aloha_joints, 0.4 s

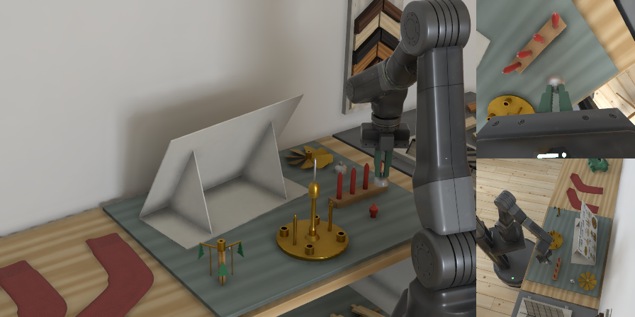R joints 48 27 94 -1 59 19, 303 -368 948, 0 -1 -100, -92 -39 1, 11. Torso joints 411. Camera -128 1289 1806, 40 -80 -44, -90 -44 -1
[0.834, 0.467, 1.636, -0.009, 1.034, 0.337, 0.10, 0.411]

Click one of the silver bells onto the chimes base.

[0.629, 0.340, 1.696, 0.004, 1.103, 0.695, 0.00, 0.411]
